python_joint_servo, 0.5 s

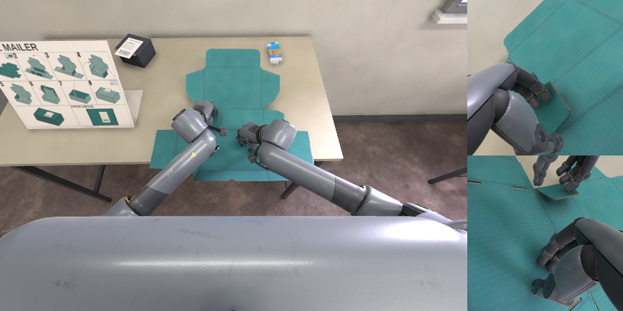R joints 10 36 -54 109 14 -52 26, 453 -50 820, -2 -1 -100, 80 60 -3, 20, tips 17 28 124, 25 65 125, 6 65 125, -14 65 121. L joints 3 19 -39 104 -13 -59 45, 529 89 864, 14 -1 -99, -99 9 -14, 48, tips 17 -14 123, 27 -79 125, 6 -79 124, -15 -79 121. Torso joints 753. Base. Head 0 65. Camera 108 0 1485, 42 0 -91, 0 -100 0
right.servo_j([0.180, 0.624, -0.943, 1.906, 0.241, -0.913, 0.462])
right.gripper.move(0.020)
right.move_thumb(0.017, 0.028, 0.124)
right.move_index(0.025, 0.065, 0.125)
right.move_middle(0.006, 0.065, 0.125)
right.move_ring(-0.014, 0.065, 0.121)
left.servo_j([0.052, 0.337, -0.689, 1.811, -0.236, -1.025, 0.788])
left.gripper.move(0.048)
left.move_thumb(0.017, -0.014, 0.123)
left.move_index(0.027, -0.079, 0.125)
left.move_middle(0.006, -0.079, 0.124)
left.move_ring(-0.015, -0.079, 0.121)
torso.move(0.753)
base.move(0.000, 0.000, 0.000)
head.move(-0.001, 1.141)

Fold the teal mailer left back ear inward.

right.servo_j([0.183, 0.617, -0.953, 1.878, 0.247, -0.918, 0.459])
right.gripper.move(0.023)
right.move_thumb(0.017, 0.028, 0.123)
right.move_index(0.026, 0.070, 0.126)
right.move_middle(0.006, 0.065, 0.124)
left.servo_j([0.044, 0.344, -0.688, 1.842, -0.229, -1.047, 0.779])
left.move_index(0.026, -0.079, 0.125)
left.move_ring(-0.016, -0.079, 0.121)
